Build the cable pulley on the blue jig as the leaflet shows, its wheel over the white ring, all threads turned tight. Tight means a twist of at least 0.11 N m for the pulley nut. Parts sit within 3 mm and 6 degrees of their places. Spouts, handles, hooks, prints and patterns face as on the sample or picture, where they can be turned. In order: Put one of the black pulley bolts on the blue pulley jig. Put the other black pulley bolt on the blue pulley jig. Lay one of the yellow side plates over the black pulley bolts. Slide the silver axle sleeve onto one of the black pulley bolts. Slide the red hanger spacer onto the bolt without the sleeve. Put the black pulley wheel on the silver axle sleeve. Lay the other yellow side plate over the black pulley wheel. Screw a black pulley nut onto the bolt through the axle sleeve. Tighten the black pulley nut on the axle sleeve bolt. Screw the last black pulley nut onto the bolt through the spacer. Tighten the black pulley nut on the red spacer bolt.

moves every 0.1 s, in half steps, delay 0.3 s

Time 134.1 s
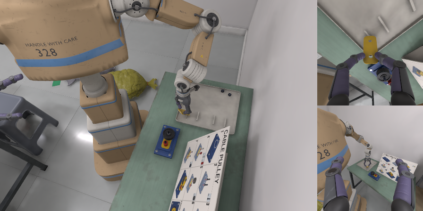C557 R379617342595507531531500405126t500426646i500574647e281639358 L501726385500600500559500420022t500519646i500480646e527639428

L447480412501460498500e469484384
L448482414501460498500e462482392
L453494425500460500500e460488413
L459506436500460500500e459490430
L474518457500468500500e469494453
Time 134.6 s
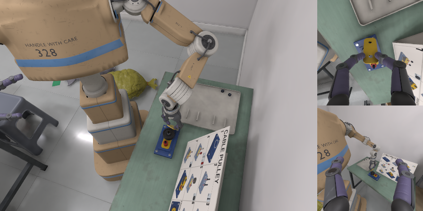C557 R379617342595507531531500405126t500426646i500574647e281639358 L487722362501600501584500445022t500519646i500480646e519639399

L486522477498478499500e481496473
L494514493497488501500e493500491
L498504499t500494498i500509497
Lt500496499
Lt500501503i500496504
